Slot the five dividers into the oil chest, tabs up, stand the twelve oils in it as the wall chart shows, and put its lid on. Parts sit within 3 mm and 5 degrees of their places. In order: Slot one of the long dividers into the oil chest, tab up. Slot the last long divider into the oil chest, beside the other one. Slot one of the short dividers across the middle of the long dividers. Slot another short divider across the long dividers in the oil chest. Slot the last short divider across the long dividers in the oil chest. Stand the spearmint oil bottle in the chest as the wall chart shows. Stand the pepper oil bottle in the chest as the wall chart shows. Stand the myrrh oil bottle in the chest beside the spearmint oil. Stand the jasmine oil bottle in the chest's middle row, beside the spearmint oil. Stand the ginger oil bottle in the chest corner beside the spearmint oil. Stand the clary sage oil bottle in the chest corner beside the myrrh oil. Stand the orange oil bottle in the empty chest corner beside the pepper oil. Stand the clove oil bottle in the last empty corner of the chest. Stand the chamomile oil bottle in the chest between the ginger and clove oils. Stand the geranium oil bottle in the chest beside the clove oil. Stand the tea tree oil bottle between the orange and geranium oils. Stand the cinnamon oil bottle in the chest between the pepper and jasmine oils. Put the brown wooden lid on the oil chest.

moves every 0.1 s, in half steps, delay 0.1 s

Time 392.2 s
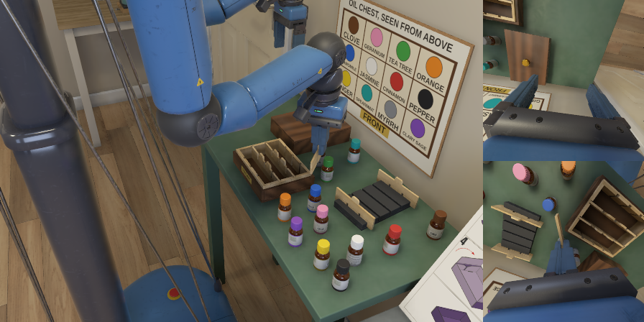C536 R541637450505600504412503547003e480581393 L531614533500600500462500592094e461576501

R437500533504560499500
R438500531504560499500
R438502531504558499500
R439516529504548501500
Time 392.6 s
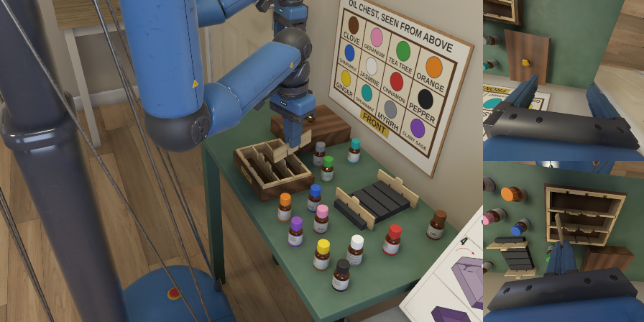C536 R525637458508600503446501584003e476581389 L531614533500600500462500592094e461576501

R445528527504536501500
R467534517502520501500
R489532507
R499518502
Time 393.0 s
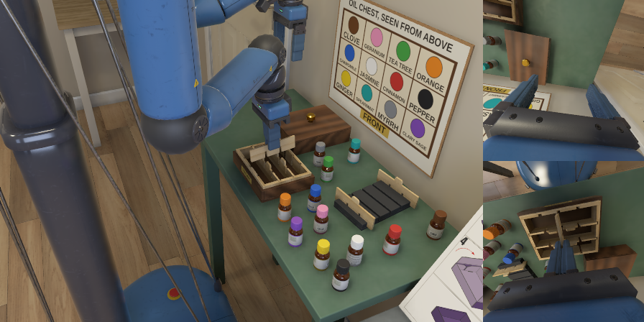C536 R517643461508600503461500592003e475581389 L531614533500600500462500592094e461576501

R501506498
hold
hold
R500502500
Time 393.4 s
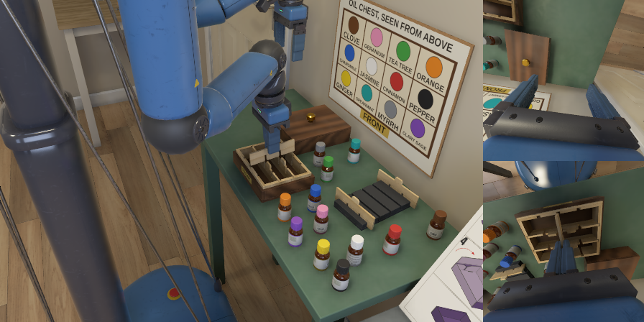C536 R518645461508600504461500592003e475581389 L531614533500600500462500592094e461576501

R500506500500502500500
R498508499
R498510499
R496512499
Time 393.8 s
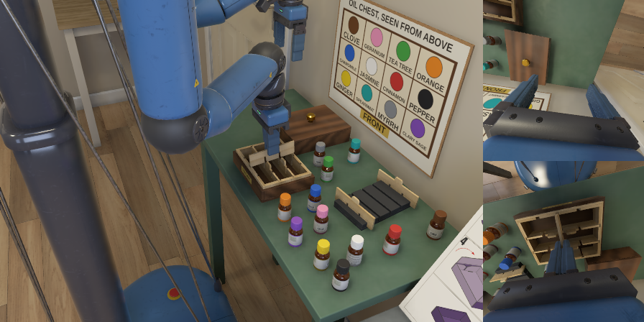C536 R517646461508600503462500593003e475581389 L531614533500600500462500592094e461576501

R496512499
R499514497498500506500
R501518498495500511500
R501522498495500511500
